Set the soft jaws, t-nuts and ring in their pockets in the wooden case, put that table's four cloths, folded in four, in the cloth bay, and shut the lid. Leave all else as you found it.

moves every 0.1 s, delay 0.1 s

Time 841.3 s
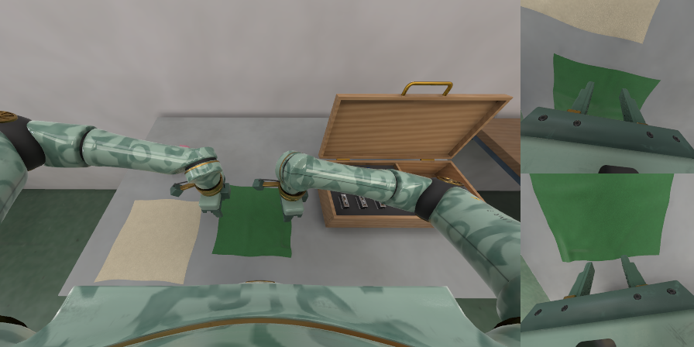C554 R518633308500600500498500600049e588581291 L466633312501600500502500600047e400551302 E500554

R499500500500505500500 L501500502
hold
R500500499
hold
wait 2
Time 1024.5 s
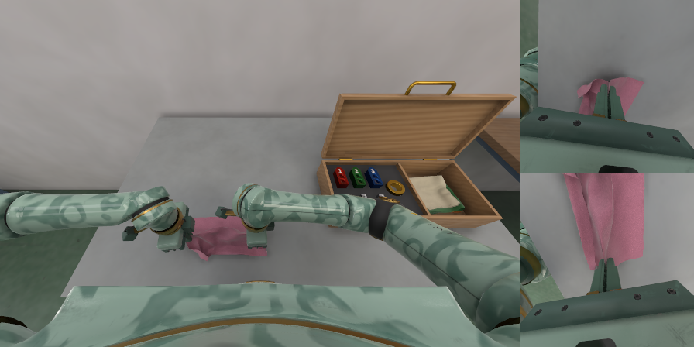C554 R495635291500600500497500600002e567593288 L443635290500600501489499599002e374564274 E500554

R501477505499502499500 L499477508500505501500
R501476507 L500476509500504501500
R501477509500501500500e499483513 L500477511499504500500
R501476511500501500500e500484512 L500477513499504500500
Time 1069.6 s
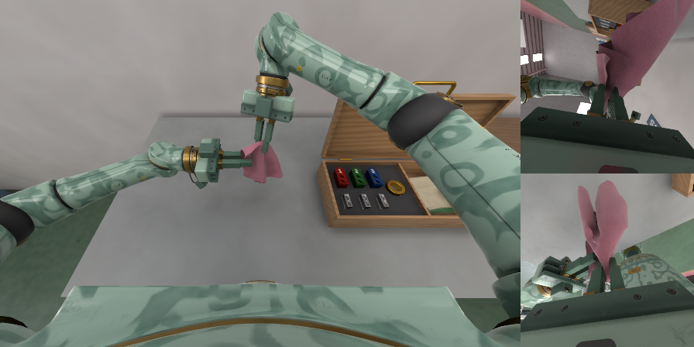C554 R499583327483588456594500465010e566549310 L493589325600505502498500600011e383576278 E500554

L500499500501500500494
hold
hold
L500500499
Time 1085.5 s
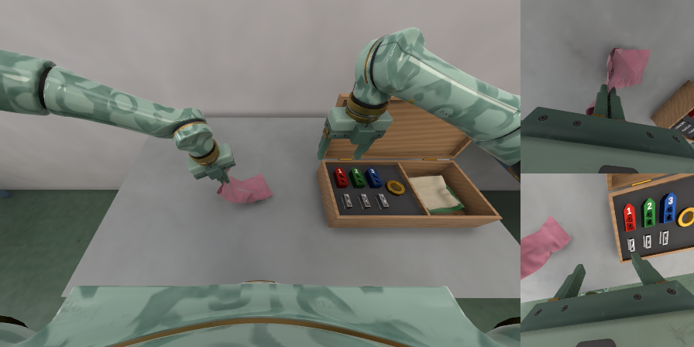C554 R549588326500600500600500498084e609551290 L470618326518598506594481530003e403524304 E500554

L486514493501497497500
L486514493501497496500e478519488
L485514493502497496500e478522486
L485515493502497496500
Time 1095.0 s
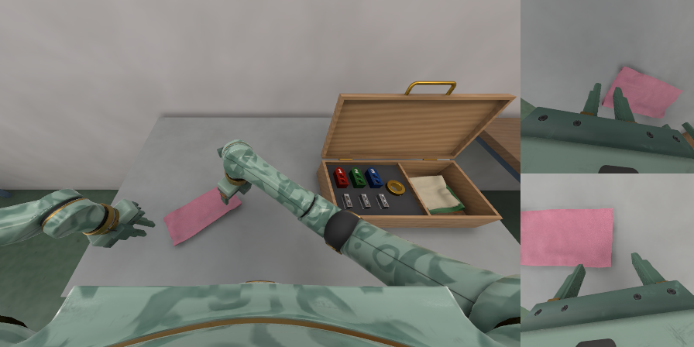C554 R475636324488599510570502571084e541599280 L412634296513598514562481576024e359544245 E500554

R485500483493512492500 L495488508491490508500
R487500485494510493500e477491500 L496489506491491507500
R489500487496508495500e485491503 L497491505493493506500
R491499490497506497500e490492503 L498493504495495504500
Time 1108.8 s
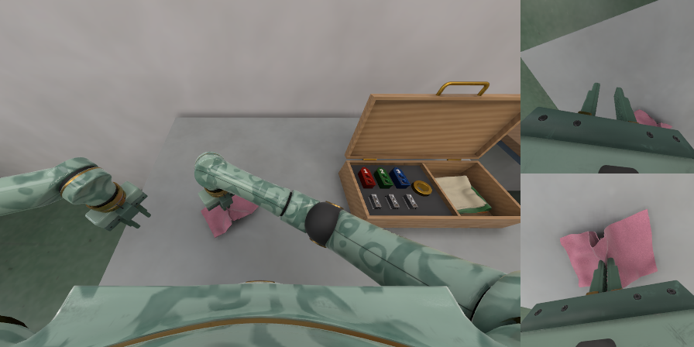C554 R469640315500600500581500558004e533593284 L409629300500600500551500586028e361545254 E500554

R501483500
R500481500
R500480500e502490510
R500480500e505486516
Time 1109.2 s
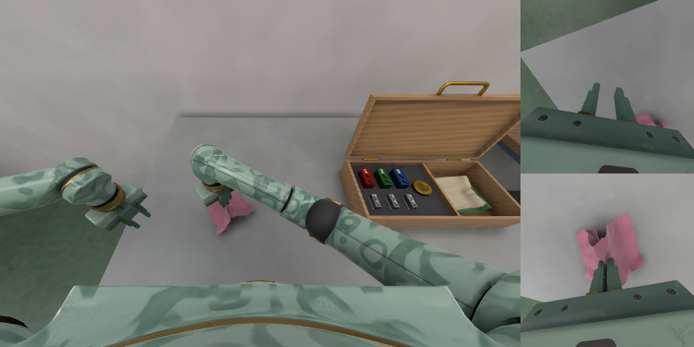C554 R469633315500600500581500558004e534591286 L409629300500600500551500586028e361545254 E500554

R502481500e507483518
R502481500e507483518
R503480501500501500500e506483515
R504481501500502500500e506483515
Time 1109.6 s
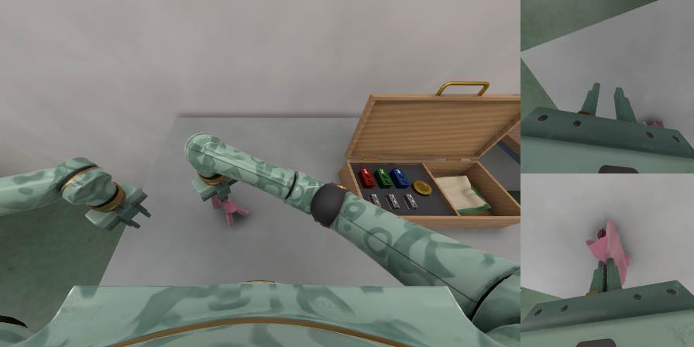C554 R469625316500600500581500558004e536585292 L409629300500600500551500586028e361545254 E500554

R506481503499504500500e508480516
R507481504499506500500e509481515
R508481506500508500500e508484512
R509482505500508500500
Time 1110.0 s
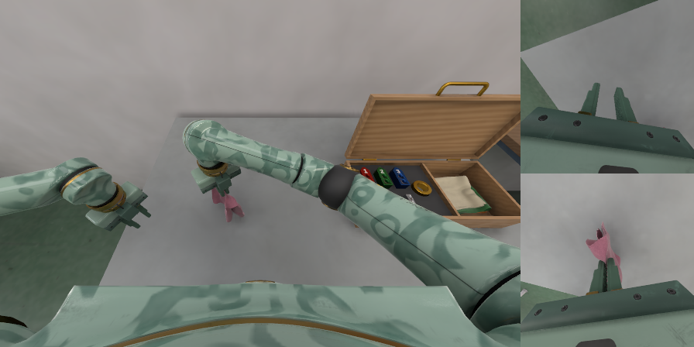C554 R472617317500600500585500552004e540577299 L409629300500600500551500586028e361545254 E500554

R509483505499507500500
R508485505499507500500
R506487504500505500500
R505490503500503500500
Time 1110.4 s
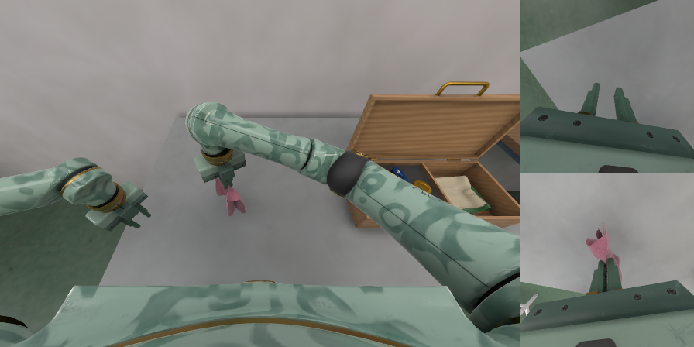C554 R475610320500600500590500543004e544571302 L409629300500600500551500586028e361545254 E500554

R503494501500502499500
R501498500
hold
hold
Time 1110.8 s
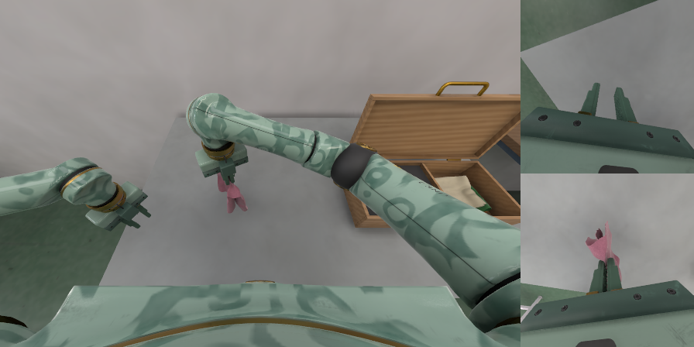C554 R476608320501600500591499541004e544570303 L409629300500600500551500586028e361545254 E500554

hold
hold
hold
hold
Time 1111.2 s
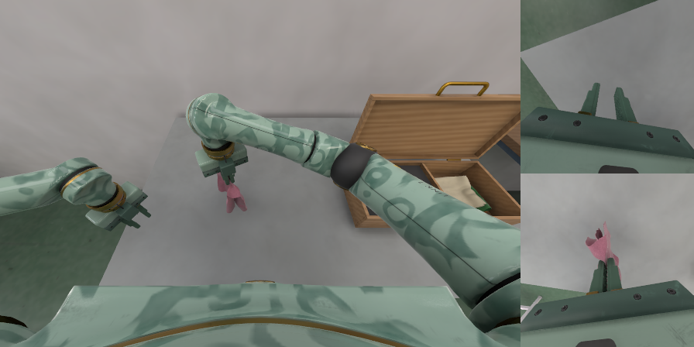C554 R476608320501600500591499541004e544570303 L409629300500600500551500586028e361545254 E500554

hold
hold
hold
hold
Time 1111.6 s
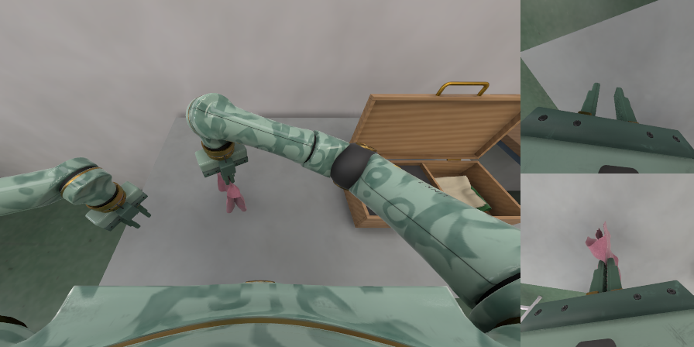C554 R476608320501600500591499541004e544570303 L409629300500600500551500586028e361545254 E500554

hold
B500499500
B500492500
B500479500
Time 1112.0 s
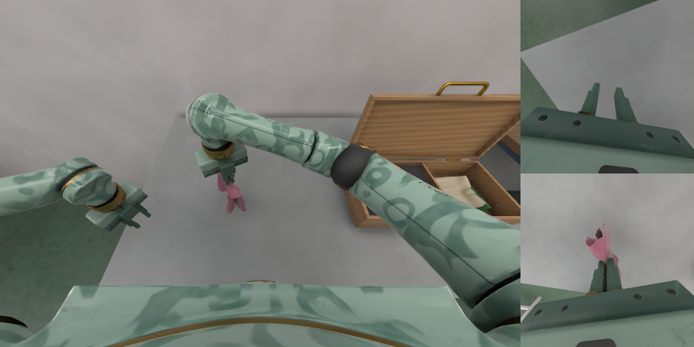C554 R476608320501600500591499541004e544570303 L409629300500600500551500586028e362545254 E500554

R503499500500500501500 B500466500
B499456499
B499448499
B499443500
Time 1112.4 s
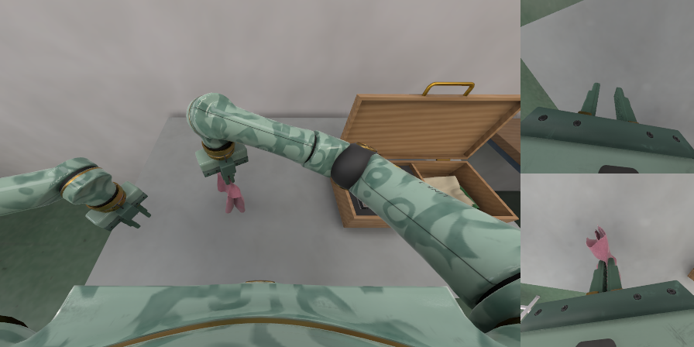C554 R476608320500600500591500541004e548570303 L409629300500600500551500586028e365545254 E500554

B500441500
B500442500
B500447499
B499454499
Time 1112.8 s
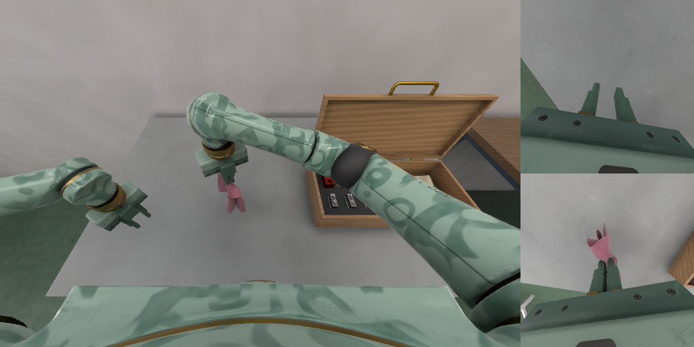C554 R476608320500600500591500541004e544570303 L409629300500600500551500586028e361545254 E500554

B499465500
B500478500
hold
hold
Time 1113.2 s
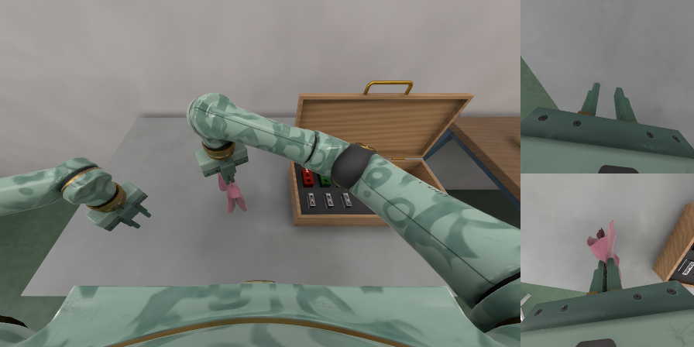C554 R476608320500600500591500541004e544570304 L409629300500600500551500586028e361545254 E500554

R498500499
hold
hold
hold
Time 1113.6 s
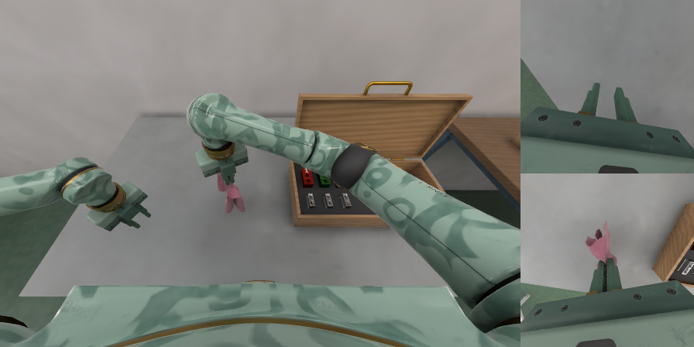C554 R476608320500600500591500541004e545570303 L409629300500600500551500586028e362545254 E500554

hold
hold
hold
hold
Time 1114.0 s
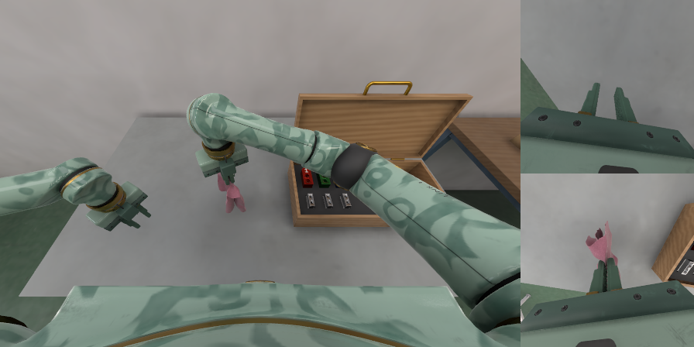C554 R476608320500600500591500541004e545570303 L409629300500600500551500586028e362545254 E500554

hold
hold
hold
hold
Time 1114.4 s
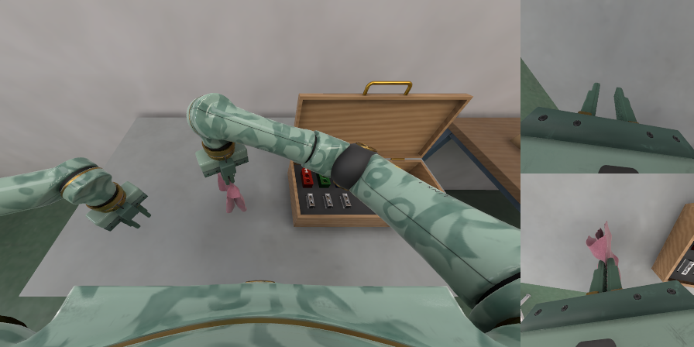C554 R476608320500600500591500541004e544570303 L409629300500600500551500586028e361545254 E500554

hold
hold
hold
hold
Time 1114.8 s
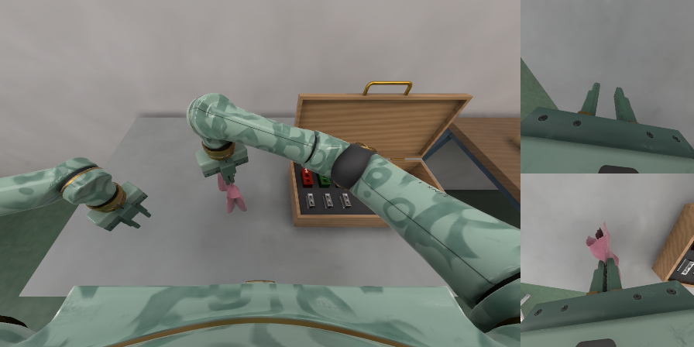C554 R476608320500600500591500541004e544570303 L409629300500600500551500586028e361545254 E500554

hold
hold
hold
hold
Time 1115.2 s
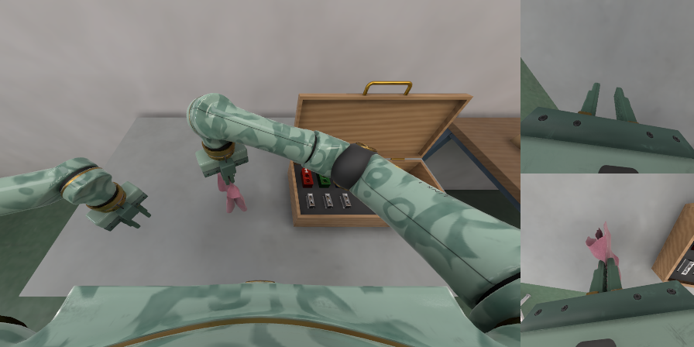C554 R476608320500600500591500541004e544570303 L409629300500600500551500586028e361545254 E500554

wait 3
R506497502500502500500
R513494504500503500500
R519491506500505500500
R522489507500507500500
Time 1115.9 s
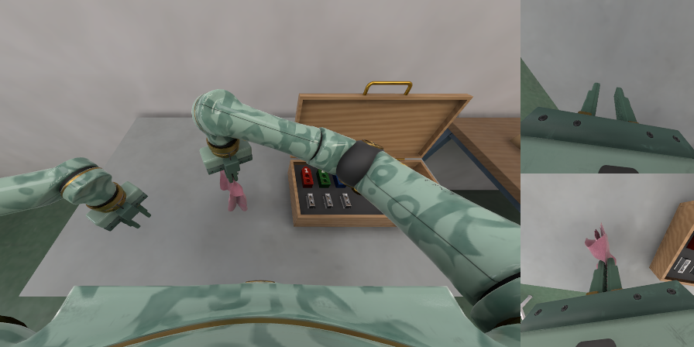C554 R480606321500600500592500538004e547569304 L409629300500600500551500586028e361545254 E500554

R526488508500509500500
R528487509500510500500e526491505
R529487509500510500500
R530487509499509500500
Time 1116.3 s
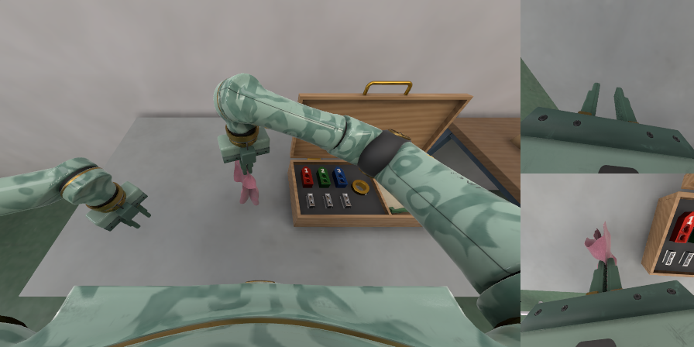C554 R490601325500600500597500526004e557565307 L409629300500600500551500586028e361545254 E500554

R533488508499509500500
R535490507500509500500e531491499
R537492506500507500500e532494496
R538493505499506499500e532494495
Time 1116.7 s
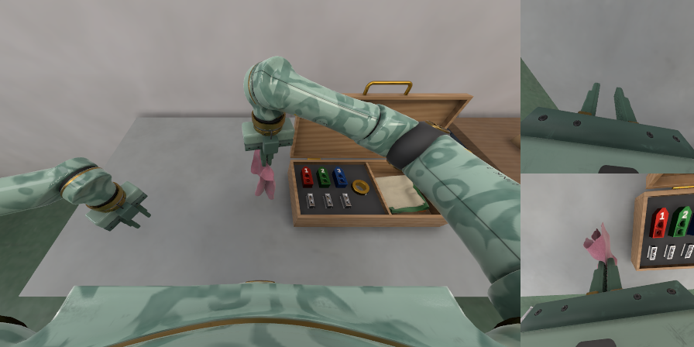C554 R504597328499600501599501513004e570560307 L409629300500600500551500586028e361545254 E500554

R538493504499506499500e533494494
R538494504500507500500e533494492
R538494503500507500500e532495490
R538495502500506499500e530496488
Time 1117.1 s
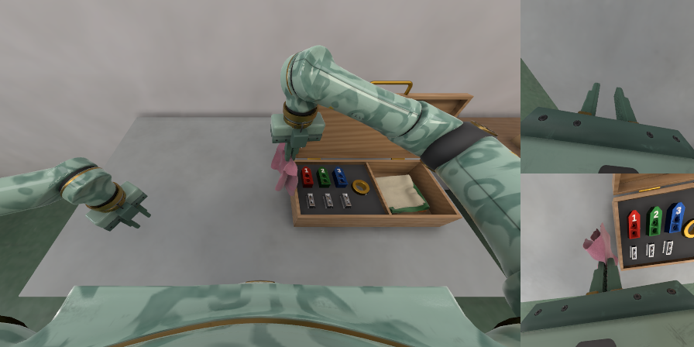C554 R521594330499600500600501503004e584558304 L409629300500600500551500586028e361545254 E500554

R538498502500504499500
R537499502
R537500500
R537500500
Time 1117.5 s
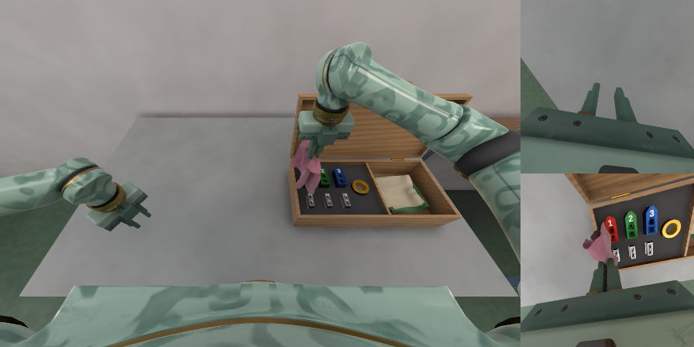C554 R538593331500600501600500499004e600557296 L409629300500600500551500586028e361545254 E500554

R536501500499500500500e524504482
R535501499e522505482
R532501499
R529501500
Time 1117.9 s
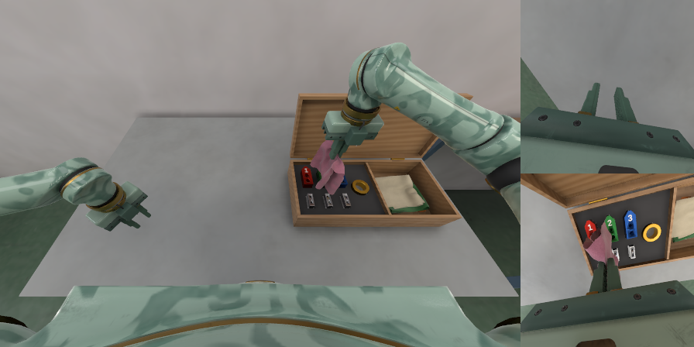C554 R553593330499600500600501499004e609558288 L409629300500600500551500586028e361545254 E500554

R524501500
R519500500
R511500500
hold
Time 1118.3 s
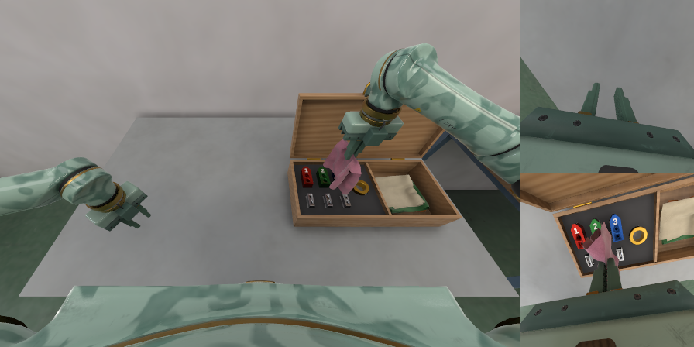C554 R561594330500600500600500499004e613558284 L409629300500600500551500586028e361545254 E500554

hold
hold
hold
hold
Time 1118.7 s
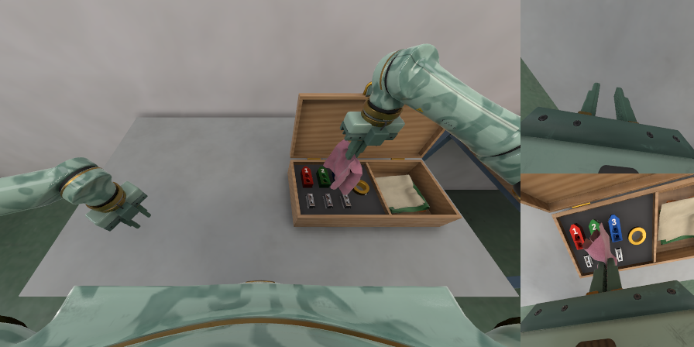C554 R561594330500600500600500499004e614558284 L409629300500600500551500586028e361545254 E500554

hold
hold
hold
hold
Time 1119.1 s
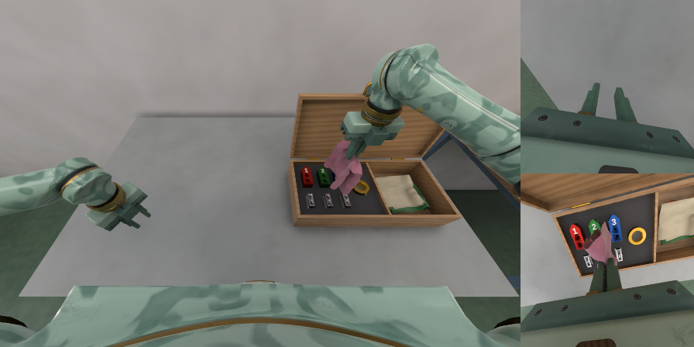C554 R561594330500600500600500499004e614558284 L409629300500600500551500586028e361545254 E500554

hold
hold
hold
hold
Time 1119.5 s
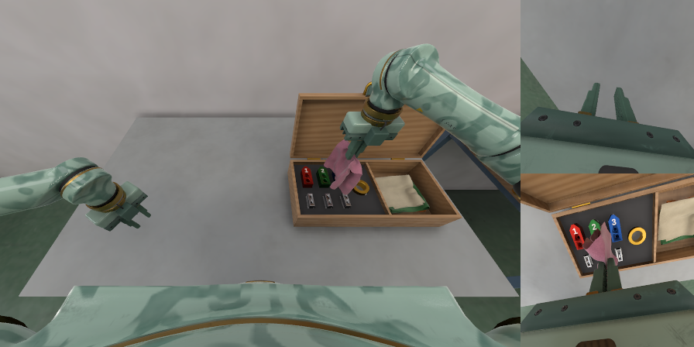C554 R561594330500600500600500499004e614558284 L409629300500600500551500586028e361545254 E500554

R507502500
R514504501
R521506501
R524507501e509508486
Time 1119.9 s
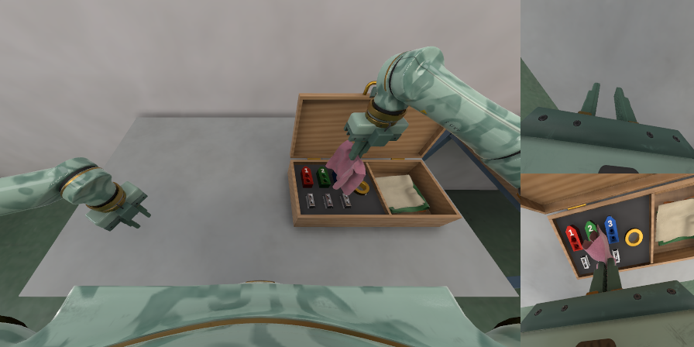C554 R566595331500600500600500499004e616559281 L409629300500600500551500586028e361545254 E500554

R527509501
R527511501
R528512500
R528513500
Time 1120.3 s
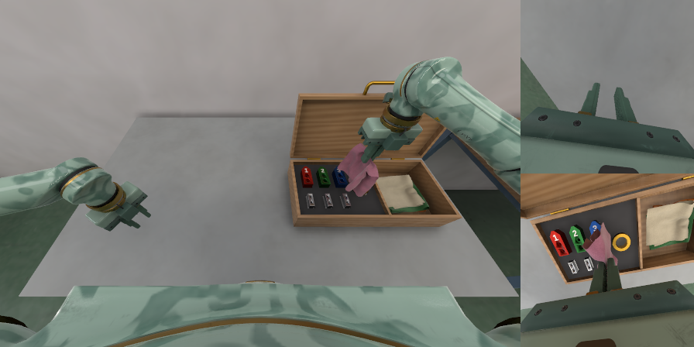C554 R578600331500600500600500499004e620562274 L409629300500600500551500586028e361545254 E500554

R527514500
R526515500501500499500
R525514500e505508486
R525514500e504508487
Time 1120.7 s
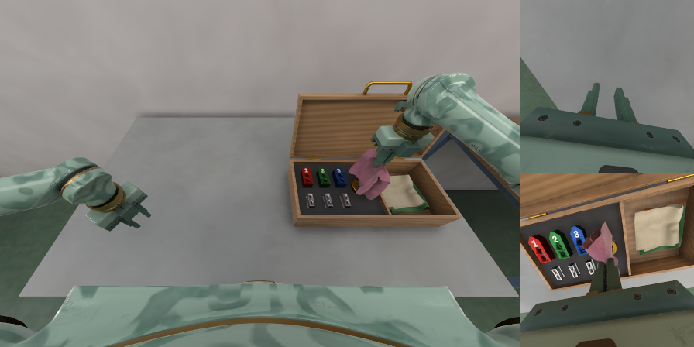C554 R588606331500600500600500499004e622564270 L409629300500600500551500586028e361545254 E500554

R522514500500500501500
R520513500500500502500
R519513500500500502500
R519513499500500502500
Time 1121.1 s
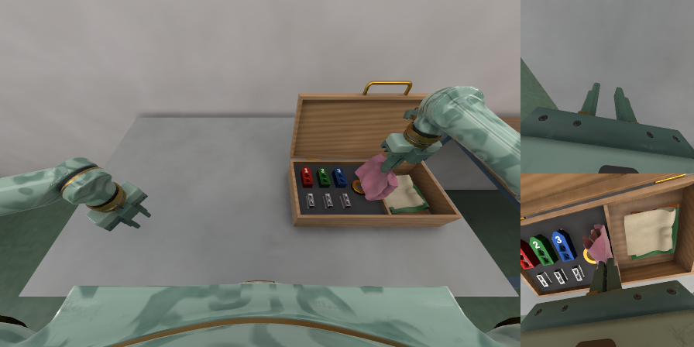C554 R598612331498600500600502499004e624567264 L409629300500600500551500586028e361545254 E500554

R519513499
R519512500501500502500
R518512500501500503500
R519511500500500503500
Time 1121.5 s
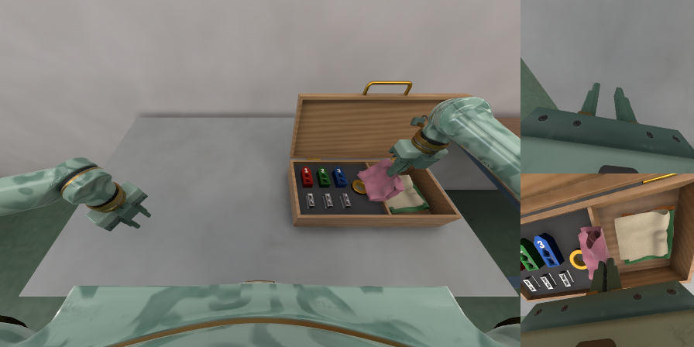C554 R606618331494600501600506499004e625568260 L409629300500600500551500586028e361545254 E500554

R519511500500500503500
R519511500500501503500
R519511500500500503500
R518511500500500504500e498507497
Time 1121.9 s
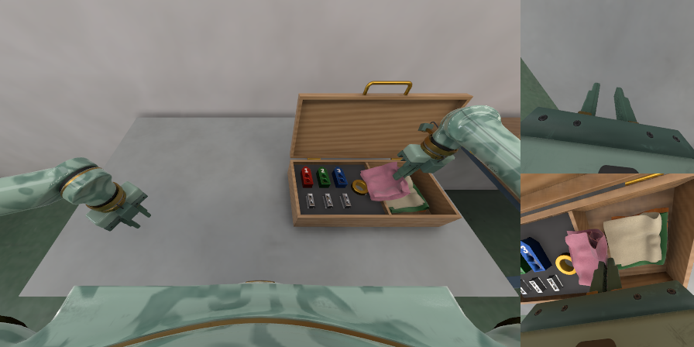C554 R613622331490600500599510499004e625569259 L409629300500600500551500586028e361545254 E500554

R518511500500500504500
R518511500501500503500
R517511500501500503500
R517511500500500503500
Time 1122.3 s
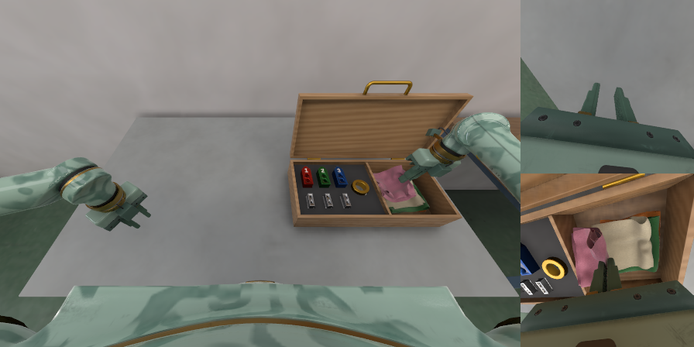C554 R621627330484599501599516499004e625571258 L409629300500600500551500586028e361545254 E500554

R517511501500500503500
R515510501500500503500
R514509500500501503500
R513508500500501503500
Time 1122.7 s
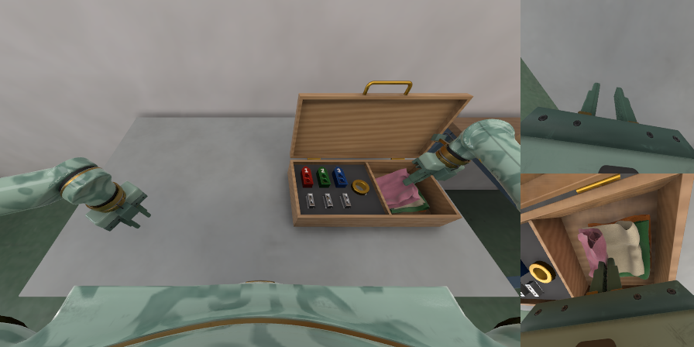C554 R627632330479598500598521499004e623572260 L409629300500600500551500586028e361545254 E500554

R512507500501500503500
R510506500
R508505500500500501500
R506504500500500501500
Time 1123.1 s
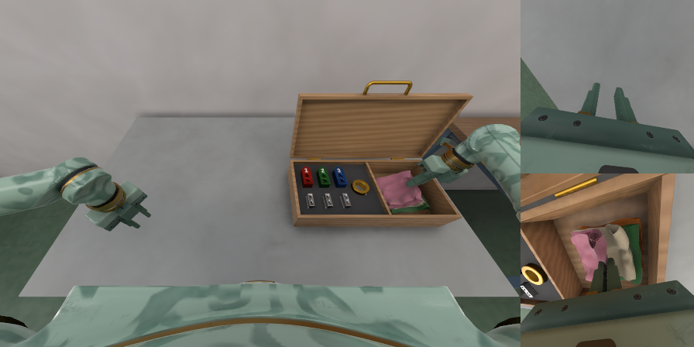C554 R632635330475597501597525499004e621573263 L409629300500600500551500586028e361545254 E500554

R503502499500500501500
hold
hold
hold
R502501500500500501500
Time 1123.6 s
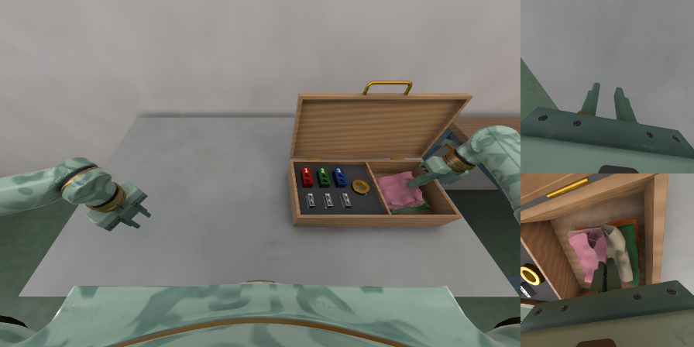C554 R633636330474597501597526499004e621574263 L409629300500600500551500586028e361545254 E500554

R503503500500500502500
R504505501500500503500
R505505500500500503500
R505504500500500503500
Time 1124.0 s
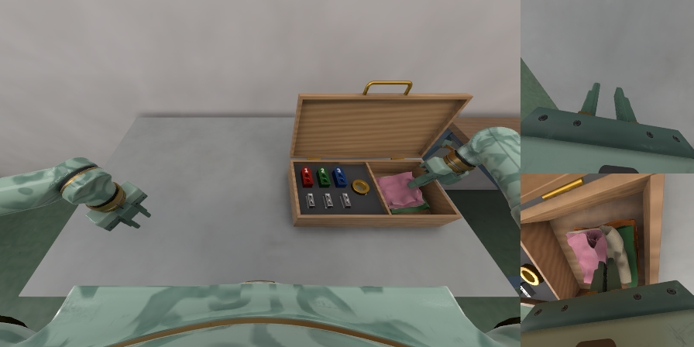C554 R634637330471596501596529499004e620574265 L409629300500600500551500586028e361545254 E500554

R504504500500500503500
hold
hold
hold
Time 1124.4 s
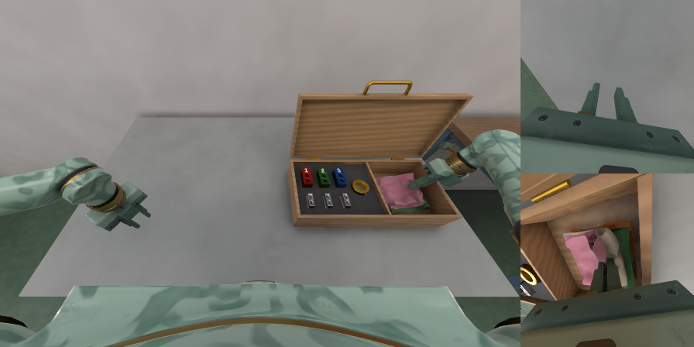C554 R636639330467595501595533499004e618574268 L409629300500600500551500586028e361545254 E500554

hold
R500500500500500500524
hold
hold
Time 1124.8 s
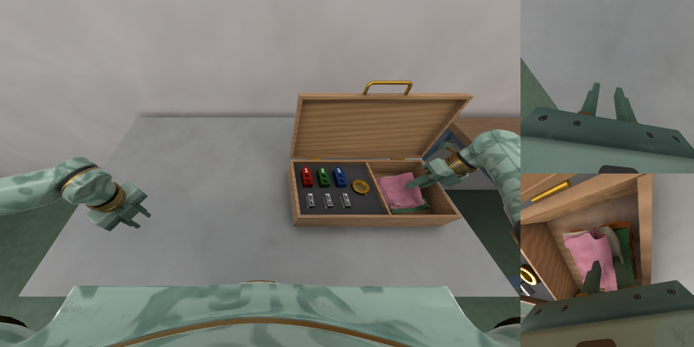C554 R636639330468595501595532499028e618574268 L409629300500600500551500586028e361545254 E500554

R500499499
hold
hold
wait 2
R501497500500500499500
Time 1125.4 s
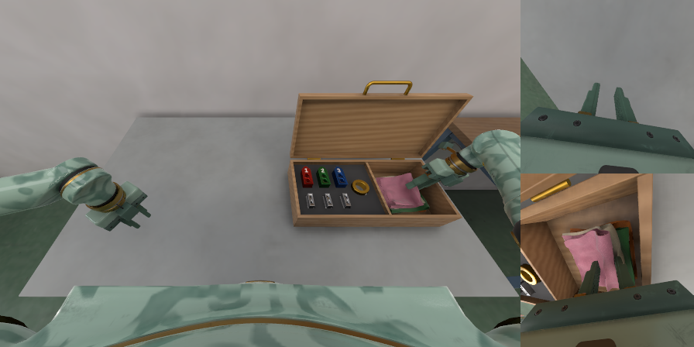C554 R636639330468595501595532499028e618574268 L409629300500600500551500586028e361545254 E500554

R502493500
R502491499500500498500
R502489499500500498500
R503487499500500497500
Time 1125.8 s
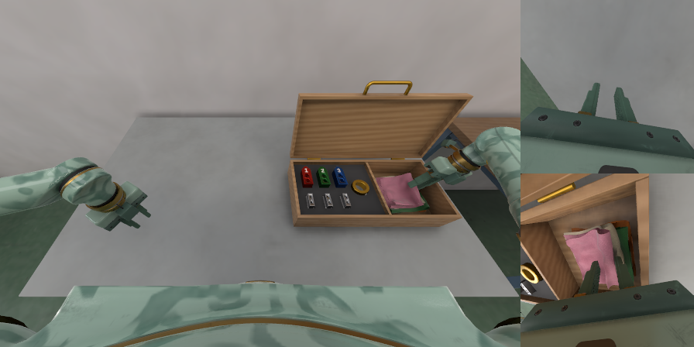C554 R637635330470595500595530499028e620573266 L409629300500600500551500586028e361545254 E500554

R503485500500500497500
R501483500500500496500
R498482499500500494500
R496480499500500492500
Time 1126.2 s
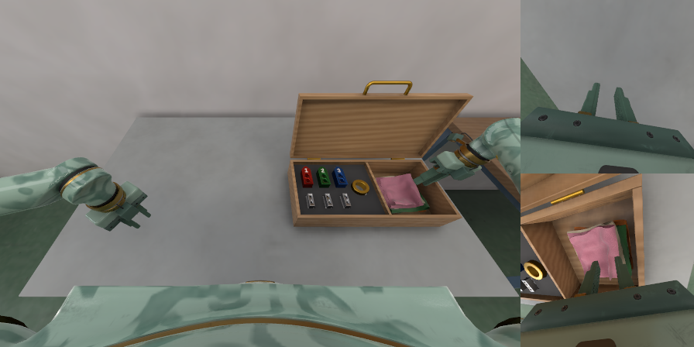C554 R637629330477597501597523499028e623570263 L409629300500600500551500586028e361545254 E500554

R494479498500500491500
R493479498500500491500
R493481498499500491500
R494484499499500493500
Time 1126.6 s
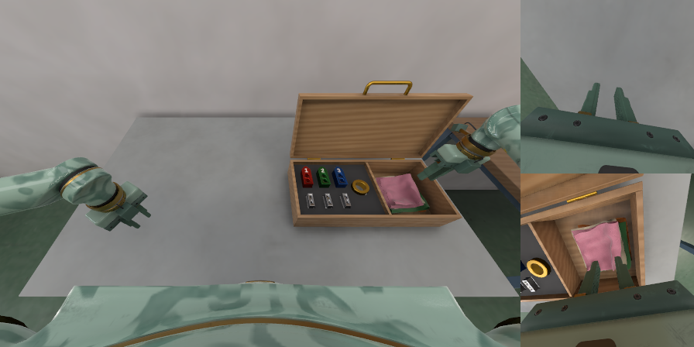C554 R635621330489599500599511499028e626567259 L409629300500600500551500586028e361545254 E500554

R495486500500500495500
R497492499
hold
hold
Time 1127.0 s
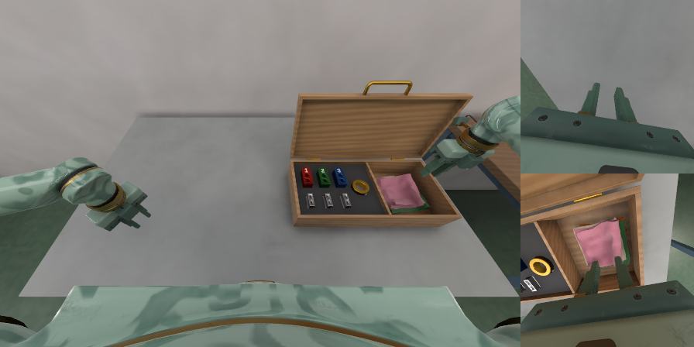C554 R633616330495600500600505499028e627565258 L409629300500600500551500586028e361545254 E500554

hold
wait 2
R500499501
hold
hold
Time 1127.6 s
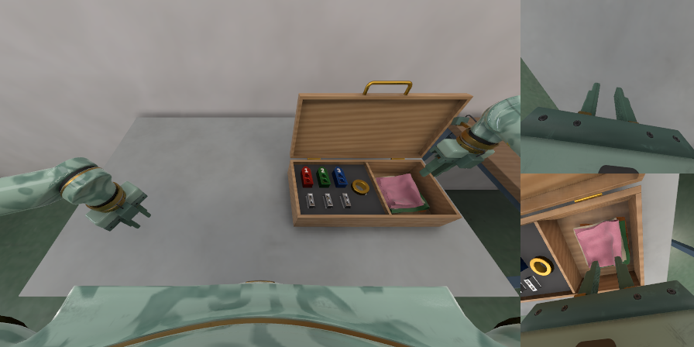C554 R633616330495600500600505499028e627565258 L409629300500600500551500586028e361545254 E500554

hold
R498494500501497500500
R495489501502494499500
R493484502503490498500
R491481503504487498500
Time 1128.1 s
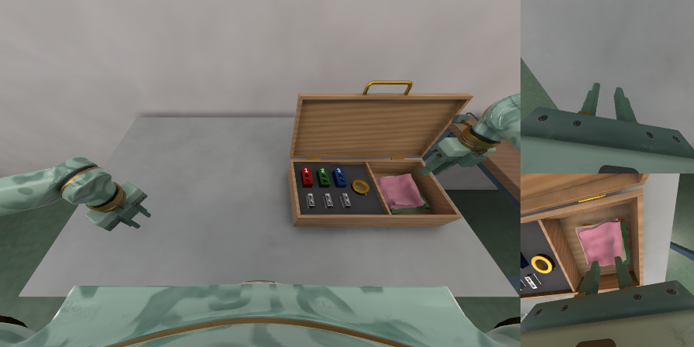C554 R632613331496600502600504505028e628563258 L409629300500600500551500586028e361545254 E500554

R490477503505484498500
R489476503505483498500
R488475504506483498500
R488474505506482498503
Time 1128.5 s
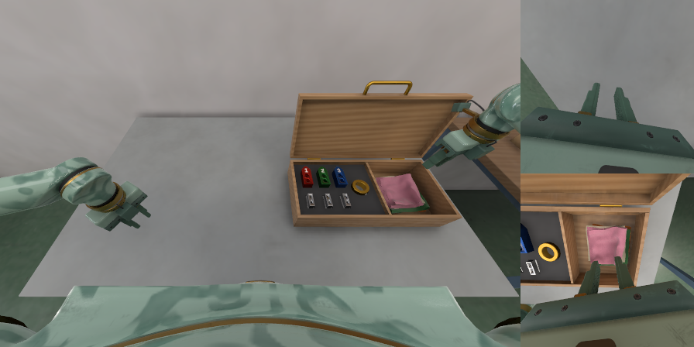C554 R627604332498600508596500528028e629560256 L409629300500600500551500586028e361545254 E500554

R488474504506482498500
R487473504505482498500
R487473505505482498500
R487475507506482499500e498500505
